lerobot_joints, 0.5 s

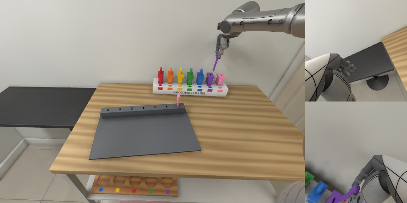R joints 104 76 -116 68 98 -46 37, 759 -611 1045, 0 1 -100, 92 -38 0, 8, tips 16 33 134, 19 64 136, 7 49 68, -11 47 60. L joints 61 89 -31 129 82 -85 57, 562 352 1128, 0 0 -100, -100 0 0, 104, tips 9 10 133, 25 -112 135, 7 -113 135, -11 -113 131. Torso joints 639. Base. Head -18 39. Camera 137 -27 1349, 73 -24 -63, -31 -95 0
{"right_j1.pos": 103.6, "right_j2.pos": 75.6, "right_j3.pos": -116.0, "right_j4.pos": 68.1, "right_j5.pos": 98.3, "right_j6.pos": -45.8, "right_j7.pos": 36.6, "right_grip.pos": 7, "right_thumb_x.pos": 15.6, "right_thumb_y.pos": 32.8, "right_thumb_z.pos": 134.0, "right_index_x.pos": 18.8, "right_index_y.pos": 64.3, "right_index_z.pos": 135.8, "right_middle_x.pos": 7.0, "right_middle_y.pos": 48.9, "right_middle_z.pos": 68.0, "right_ring_x.pos": -10.7, "right_ring_y.pos": 47.0, "right_ring_z.pos": 60.1, "left_j1.pos": 60.8, "left_j2.pos": 89.0, "left_j3.pos": -31.1, "left_j4.pos": 128.8, "left_j5.pos": 81.6, "left_j6.pos": -84.9, "left_j7.pos": 56.9, "left_grip.pos": 100, "left_thumb_x.pos": 8.8, "left_thumb_y.pos": 9.9, "left_thumb_z.pos": 133.1, "left_index_x.pos": 24.9, "left_index_y.pos": -112.5, "left_index_z.pos": 134.8, "left_middle_x.pos": 6.5, "left_middle_y.pos": -112.5, "left_middle_z.pos": 135.3, "left_ring_x.pos": -11.4, "left_ring_y.pos": -113.1, "left_ring_z.pos": 131.3, "t1.pos": 639.4, "forward.pos": 0.0, "left.pos": 0.0, "turn_left.pos": 0.0, "pan.pos": -18.2, "tilt.pos": 39.1}

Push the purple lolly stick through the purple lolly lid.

{"right_j1.pos": 102.8, "right_j2.pos": 75.2, "right_j3.pos": -115.6, "right_j4.pos": 66.8, "right_j5.pos": 98.4, "right_j6.pos": -45.4, "right_j7.pos": 35.7, "right_grip.pos": 0, "right_thumb_x.pos": 19.6, "right_thumb_y.pos": 60.8, "right_thumb_z.pos": 123.1, "right_index_x.pos": 22.1, "right_index_y.pos": 36.2, "right_index_z.pos": 123.4, "right_middle_x.pos": 7.0, "right_middle_y.pos": 48.9, "right_middle_z.pos": 68.0, "right_ring_x.pos": -10.7, "right_ring_y.pos": 47.1, "right_ring_z.pos": 60.2, "left_j1.pos": 60.9, "left_j2.pos": 89.0, "left_j3.pos": -31.1, "left_j4.pos": 128.8, "left_j5.pos": 81.6, "left_j6.pos": -84.9, "left_j7.pos": 56.9, "left_grip.pos": 100, "left_thumb_x.pos": 8.8, "left_thumb_y.pos": 9.9, "left_thumb_z.pos": 133.1, "left_index_x.pos": 24.9, "left_index_y.pos": -112.5, "left_index_z.pos": 134.8, "left_middle_x.pos": 6.5, "left_middle_y.pos": -112.5, "left_middle_z.pos": 135.3, "left_ring_x.pos": -11.4, "left_ring_y.pos": -113.1, "left_ring_z.pos": 131.3, "t1.pos": 639.4, "forward.pos": 0.0, "left.pos": 0.0, "turn_left.pos": 0.0, "pan.pos": -18.1, "tilt.pos": 39.2}
